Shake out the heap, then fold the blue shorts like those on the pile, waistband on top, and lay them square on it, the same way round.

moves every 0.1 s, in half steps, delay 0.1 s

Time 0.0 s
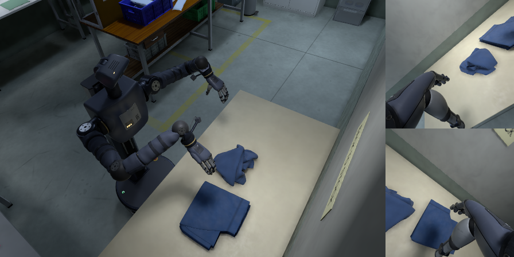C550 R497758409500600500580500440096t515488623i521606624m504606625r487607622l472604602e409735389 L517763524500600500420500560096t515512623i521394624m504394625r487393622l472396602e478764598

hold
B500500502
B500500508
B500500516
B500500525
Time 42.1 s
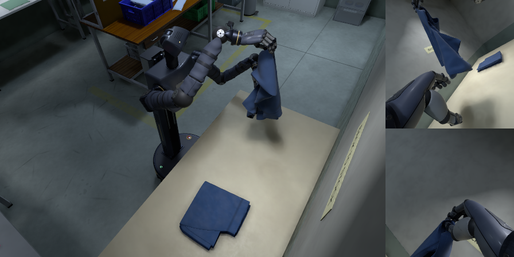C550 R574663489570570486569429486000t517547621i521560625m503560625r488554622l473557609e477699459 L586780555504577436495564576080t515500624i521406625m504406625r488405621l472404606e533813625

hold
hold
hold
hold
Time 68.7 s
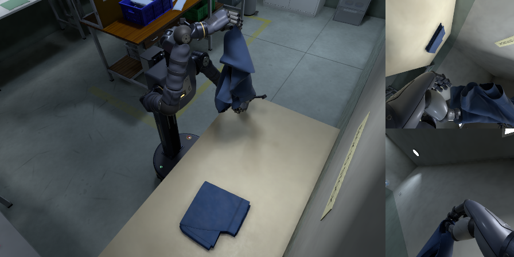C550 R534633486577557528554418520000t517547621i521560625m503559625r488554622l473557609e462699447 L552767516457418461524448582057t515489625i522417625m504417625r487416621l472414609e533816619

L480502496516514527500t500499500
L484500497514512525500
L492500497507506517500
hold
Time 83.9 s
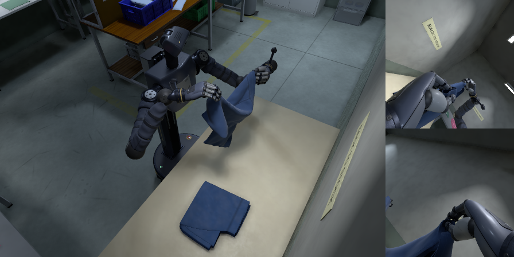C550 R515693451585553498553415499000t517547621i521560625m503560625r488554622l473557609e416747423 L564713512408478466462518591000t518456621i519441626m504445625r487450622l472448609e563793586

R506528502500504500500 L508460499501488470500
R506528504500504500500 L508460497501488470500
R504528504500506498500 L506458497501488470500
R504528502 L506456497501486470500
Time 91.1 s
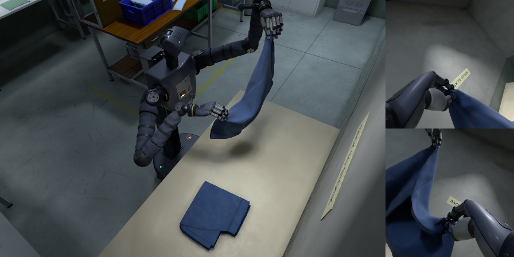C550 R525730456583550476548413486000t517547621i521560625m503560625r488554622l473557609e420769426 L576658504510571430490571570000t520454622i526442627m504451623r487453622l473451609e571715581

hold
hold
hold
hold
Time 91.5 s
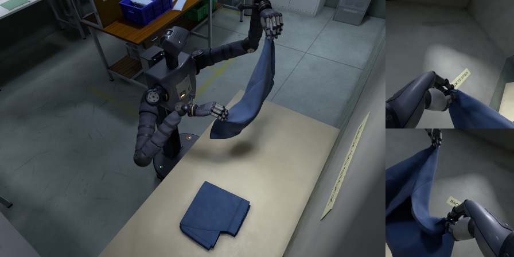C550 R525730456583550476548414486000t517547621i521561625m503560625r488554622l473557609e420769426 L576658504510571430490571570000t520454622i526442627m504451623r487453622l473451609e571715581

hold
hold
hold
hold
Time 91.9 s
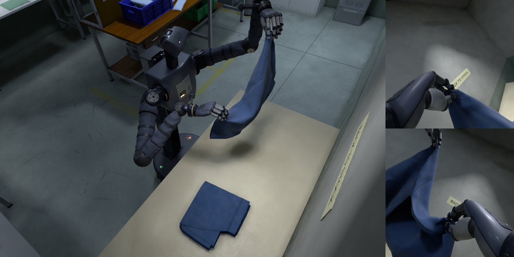C550 R525730456583550476548414486000t517547620i521561625m503560625r488554622l473557609e420769426 L576658504510571430490571570000t520454622i526442627m504451623r487453622l473451609e571715581

hold
hold
hold
hold
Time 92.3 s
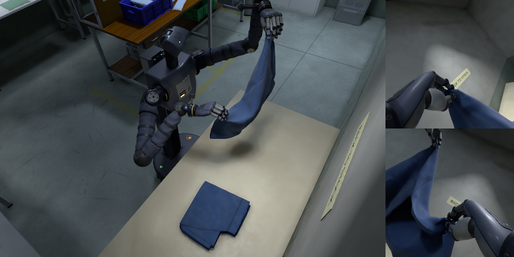C550 R525730456583550476548414486000t517547620i521561625m503560625r488554622l473557609e420769426 L576658504510571430490571570000t520454622i526442627m504451623r487453622l473451609e571715581

hold
hold
hold
hold
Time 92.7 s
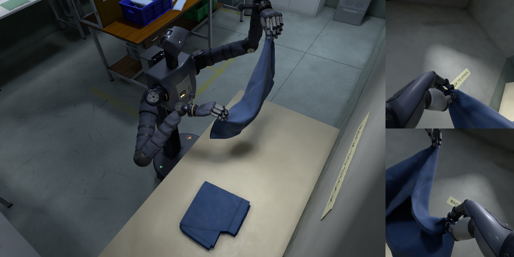C550 R525730456583550476548413486000t517547620i521561625m503560625r488554622l473557609e420769426 L576658504510571430490571570000t520454622i526442627m504451623r487453622l473451609e571715581

hold
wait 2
R500504500500500504500t502518491i499483494m501492497
R502508500501502508500t500506497i499490496m501496498r500504500l499503500
R502508500503504510500t499490502i500499499m501501499r500508500l500506500
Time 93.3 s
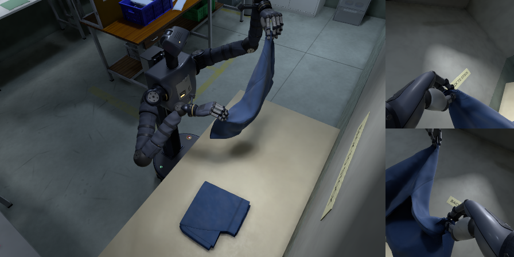C550 R525730456582551476549414486000t517547620i521561625m504560625r488554622l473557609e420769426 L576658504510571430490571570000t520454622i526442627m504451623r487453622l473451609e571715581

R504510500503502510500t498484504i500502500m500503500r500508500l500506500
R504510498503502510500t498478504i500508501m500509501r500508499l500507500
R502512498503502512500t499487502i500506501m500505501r500504500l500505500
R502510498503502512500t500489500i500509500m500509500r500509500l500509500 L498498500
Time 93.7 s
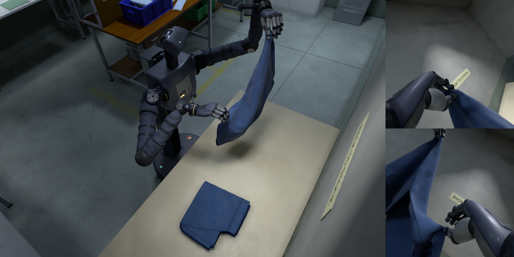C550 R526733456578558475555418483016t515532624i521563625m504563625r488563622l473564609e423767426 L576658504510571430490571570000t520454622i526442627m504451623r487453622l473451609e571715581

R502510498503502510500t500499500i500502500m500502500r500503500l500504500
R500508496503502510500t500494500i500507500m500507500r500508500l500509500
R497508492503502510500t500498500i500503500m500503500r500504500l500504500
R493506485503500510500t500494500i500506500m500506500r500507500l500507500
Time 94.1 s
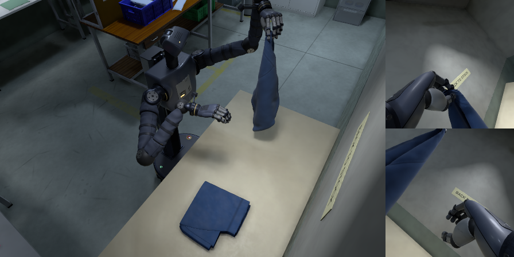C550 R526736455572565476562424480032t515523625i521570626m504570625r488570622l473572610e425765425 L576658504510571430490571570000t520454622i526442627m504451623r487453622l473451609e571715581

R490506481503500510500t500498500i500502500m500502500r500502500l500502500
R488506481505500510500t500494500i500505500m500505500r500505500l500505500
R488506481505500510500t500497500i500502500m500502500r500502500l500502500
R488506479503500510500t500494500i500505500m500505500r500505500l500505500
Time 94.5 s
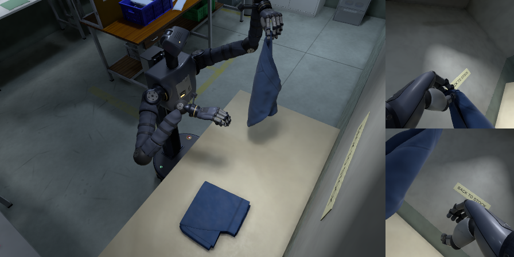C550 R524737452566571478568430477042t515518625i521575626m504576625r488576622l473578610e421763425 L575658504510571430490571570000t520454622i526442627m504451623r487453622l473451609e571715581

R488506479503500510500t500497500i500503500m500503500r500503500l500503500
R490506481503500512500t500495500i500505500m500505500r500505500l500505500
R489504483503500512500t501497500i500503500m500503500r500503500l500503499
R491504485503500510500t501495500i500505500m500505500r500505500l500504500
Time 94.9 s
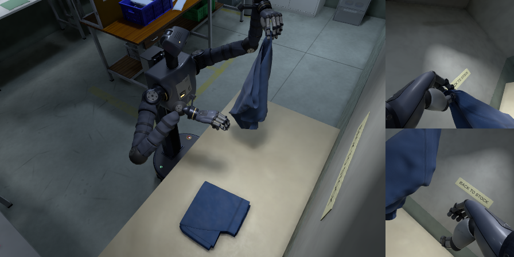C550 R521739448561576480573436476051t514514625i521580626m504580625r488580622l473583610e417760425 L575658503510571430490571570000t520454622i526442627m504451623r487453622l473451609e571715581

R495502490503500508500
R496502496501500506500
Rt500499500
hold
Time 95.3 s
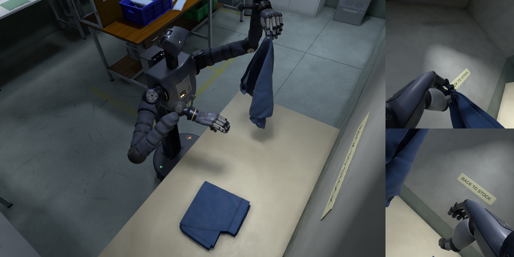C550 R520740445555582481577442474061t515509625i521585626m504585625r488586622l473588610e416759424 L575658503510571430490571570000t520454622i526442627m504451623r487453622l473451609e571715581

R500498500 Li493522491
hold
Lt499476487
Li489519492
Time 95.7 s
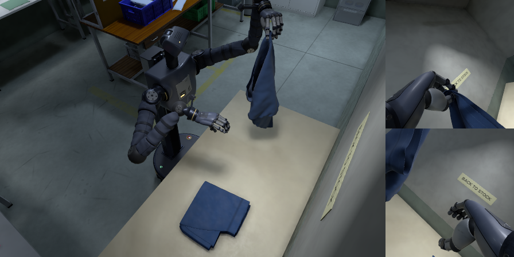C550 R520740445555582481578442475062t515508625i521585626m504585625r488586622l473587610e416758424 L576658504510571430490571570000t520454622i531444626m504451623r487453622l473451609e571715581

hold
hold
Lt499475487
hold
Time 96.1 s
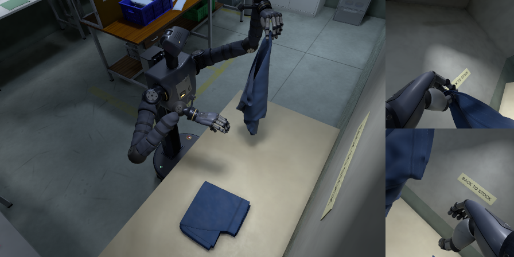C550 R520740445555582481578442475062t515508625i521585626m504585625r488586622l473587610e416758424 L575658503510571430490571570000t520454622i531444626m504451623r487453622l473451609e571715581

hold
hold
hold
hold
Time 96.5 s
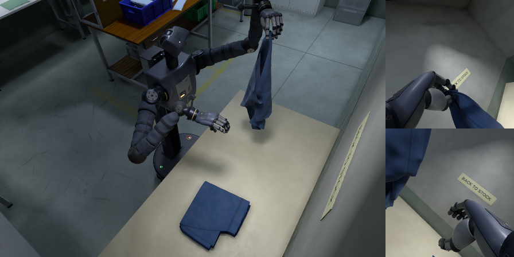C550 R520740445555582481578442475062t515508625i521585626m504585625r488586622l473587610e416758424 L576658504510571430490571570000t520454622i531444626m504450624r487453622l473451609e571715581

hold
hold
hold
hold
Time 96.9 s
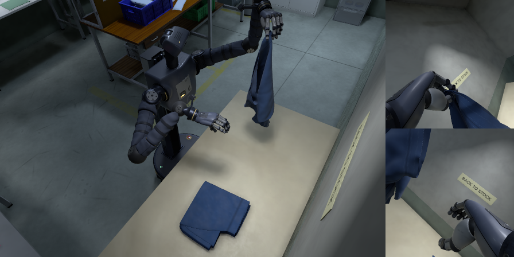C550 R520740445555582481578442475062t515508625i521585626m504585625r488586622l473587610e416758424 L576658504510571430490571570000t520454622i531444626m504450624r487453622l473451609e571715581

hold
hold
hold
hold
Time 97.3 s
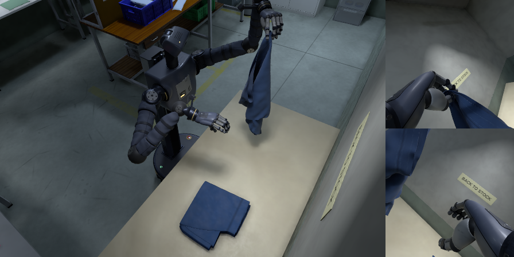C550 R520740445555582481578442475062t515508625i521585626m504585625r488586622l473587610e416758424 L575658503510571430490571570000t520454622i531444626m504450624r487453622l473451609e571715581

hold
hold
hold
hold
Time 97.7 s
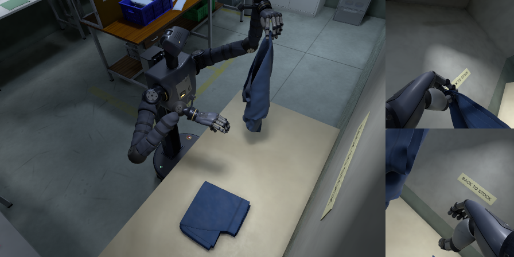C550 R520740445555582481578442475062t515508625i521585626m504585625r488586622l473587610e416758424 L575658503510571430490571570000t520454622i531444626m504450624r487453622l473451609e571715581

hold
hold
hold
hold
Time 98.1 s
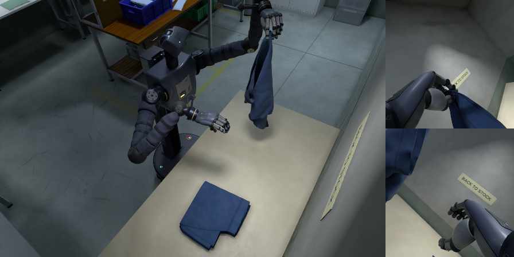C550 R520740445555582481578442475062t515508625i521585626m504585625r488586622l473587610e416758424 L576658504510571430490571570000t520454622i531444626m504450624r487453622l473451609e571715581

hold
hold
hold
hold
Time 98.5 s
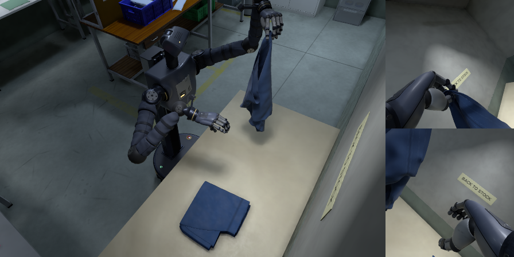C550 R520740445555582481578442475062t515508625i521585626m504585625r488586622l473587610e416758424 L575658504510571430490571570000t520454622i531444626m504450624r487453622l473451609e571715581

hold
hold
hold
hold
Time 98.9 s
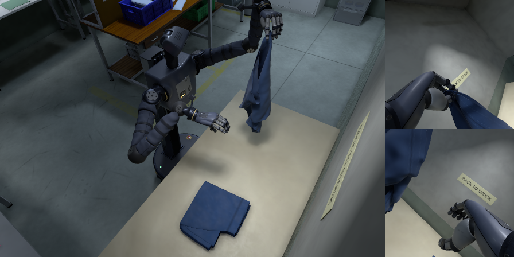C550 R520740445555582481578442475062t515508625i521585626m504585625r488586622l473587610e416758424 L575658503510571430490571570000t520454622i531444626m504450624r487453622l473451609e571715581

hold
hold
hold
hold
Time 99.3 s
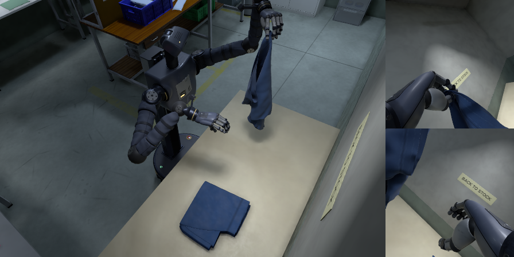C550 R520740445555582481578442475062t515508625i521585626m504585625r488586622l473587610e416758424 L575658504510571430490571570000t520454622i531444626m504450624r487453622l473451609e571715581

hold
hold
hold
hold
